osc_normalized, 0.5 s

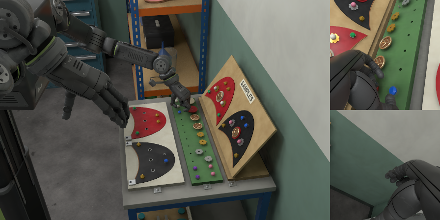R 365 -388 546, 0 0 -100, 100 0 0, 81, tips 13 -10 103, 18 89 104, 3 90 105, -11 90 102, -24 88 86. L 497 328 19, -1 0 -100, -83 56 0, 18, tips 14 -18 91, 14 -61 92, 6 -36 62, -8 -34 56, -18 -33 50. Base. Camera 517 -871 923, -5 80 -60, 100 5 -2

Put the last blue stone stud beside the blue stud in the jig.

[0.000, 0.000, 0.000, 0.000, 0.000, 0.000, -1.00, 0.000, 0.000, 0.000, 0.000, 0.000, 0.000, 0.000, 0.000, 0.000, 0.000, 0.000, 0.000, 0.000, 0.000, 0.000, -0.002, -0.003, -0.005, -0.001, -0.003, -0.007, 0.55, 0.000, 0.000, 0.000, 0.000, 0.000, 0.000, 0.000, 0.000, 0.000, 0.000, 0.000, 0.000, 0.000, 0.000, 0.000, 0.000, 0.000, 0.000]
